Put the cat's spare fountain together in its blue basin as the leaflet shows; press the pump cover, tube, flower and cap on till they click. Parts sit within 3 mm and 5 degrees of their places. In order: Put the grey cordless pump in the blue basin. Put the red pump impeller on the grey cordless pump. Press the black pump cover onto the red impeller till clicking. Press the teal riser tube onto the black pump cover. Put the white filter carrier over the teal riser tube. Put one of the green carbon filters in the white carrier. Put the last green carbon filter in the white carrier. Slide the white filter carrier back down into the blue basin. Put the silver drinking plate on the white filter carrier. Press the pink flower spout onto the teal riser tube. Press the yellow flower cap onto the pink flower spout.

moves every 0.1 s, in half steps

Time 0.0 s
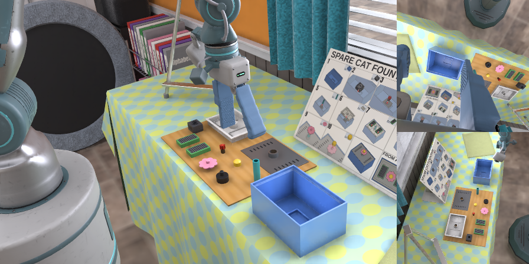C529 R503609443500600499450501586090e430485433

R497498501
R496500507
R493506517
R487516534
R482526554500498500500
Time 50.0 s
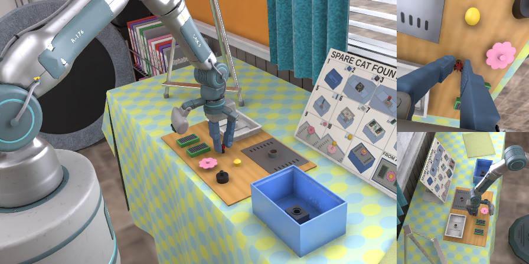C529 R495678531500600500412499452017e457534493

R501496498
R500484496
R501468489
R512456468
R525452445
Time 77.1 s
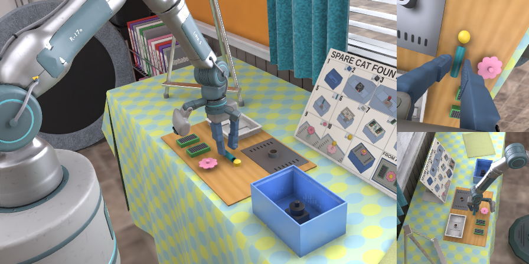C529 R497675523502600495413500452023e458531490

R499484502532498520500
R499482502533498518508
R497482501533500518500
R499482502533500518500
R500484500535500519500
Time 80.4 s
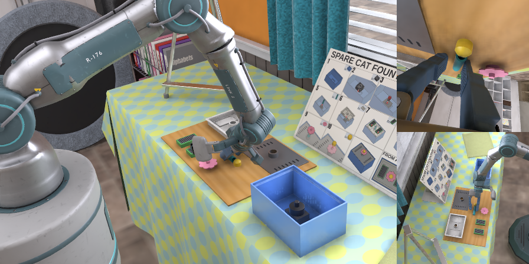C529 R497678523464570561413499450031e482547467

hold
R500498500
hold
hold
hold
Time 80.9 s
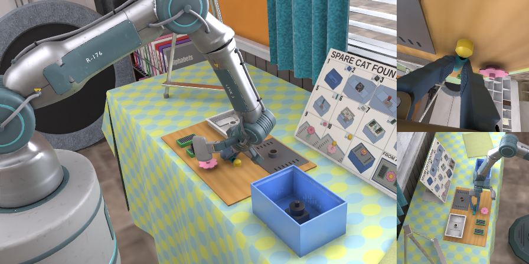C529 R497678524464570561413499450017e482547467

R498488499
R498478499498500499500
R498478499486500492500
R499486497475500487500
R499492497468500483500
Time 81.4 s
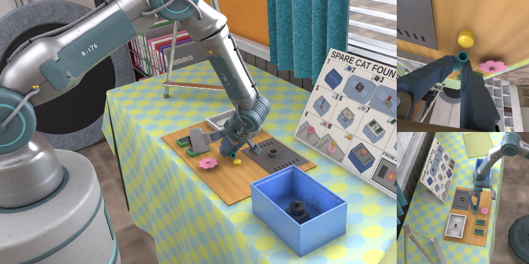C529 R498675523469579553413499450017e478541469

R498494495467500482500
R498492495467498482500
R499490493467498482500
R501490494465500481500
R499490493465500481500
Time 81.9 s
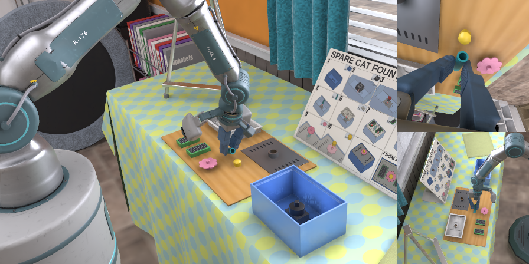C529 R498673522483595526413498451017e468531476

R498492495467500482500
R498490495467500482500
R499490493466500484500
R499490493466500484500
R499490493467498482500
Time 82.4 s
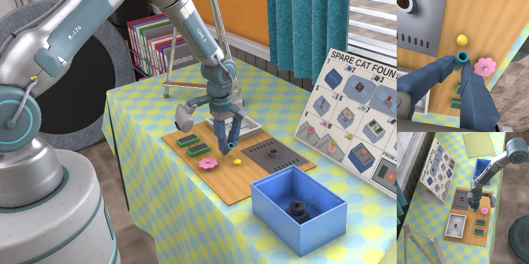C529 R498671521499600497413497451017e460528485

R498490492467498482500
R498488492465500481500
R498488492465500481500
R497490494465500481500
R495492493466500483500
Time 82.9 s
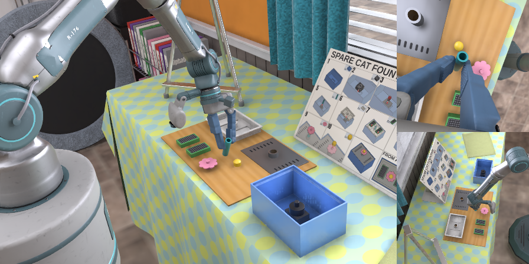C529 R498669520515593468413498452017e452531496

R494494494466500483500
R494498494467500482500
R496500495467500482500
R497502494467498482500
R499504493472498485500
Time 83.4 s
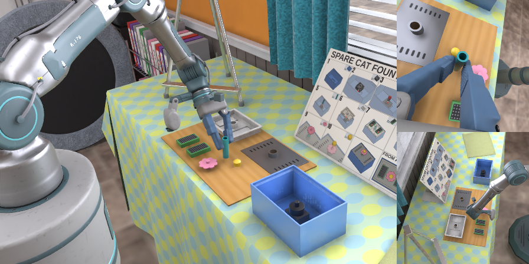C529 R498669519529576442412497452017e446543507

R498506495479500488500
R498502495490500494500
hold
R499496497
hold
hold
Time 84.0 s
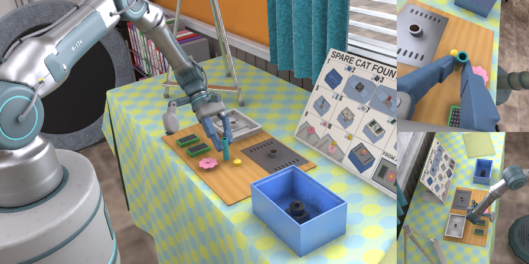C529 R498670519532571437412497452017e445549510

R499502497
R499506497
R502506497
R501506498
R499504497
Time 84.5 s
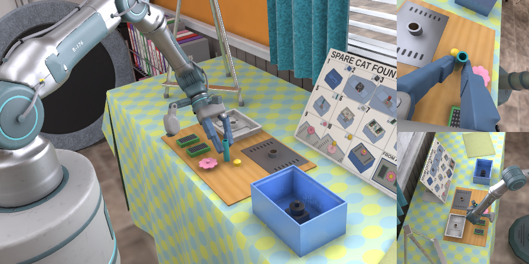C529 R498672519532571437412497452017e445550510

R499504497
R499502497
R499498497
hold
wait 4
R499498497500500500510
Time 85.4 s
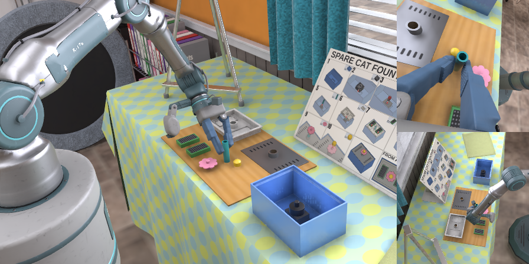C529 R498672519532571437412498452017e445551510

hold
hold
R499496497
hold
R497494496
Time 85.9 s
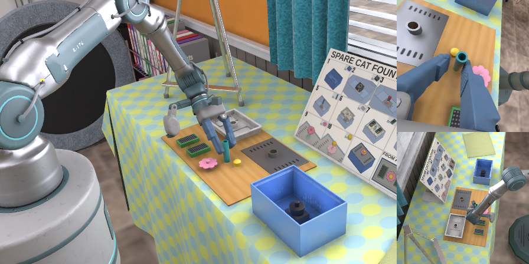C529 R498672519532571437412497452027e445551510

R497492496
R497476496
R497456496
R497446496
R498448499
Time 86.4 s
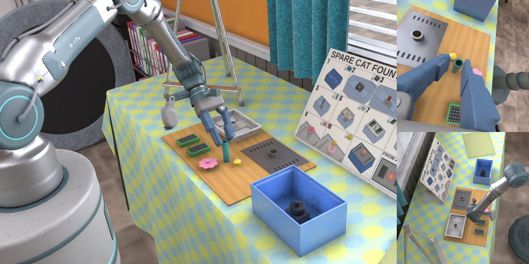C529 R497663519532571438412498452027e444544509

R500462500510500503500
R499478502522500510500
R498484499532502516500
R498486499533502518505
R500486500533500518500
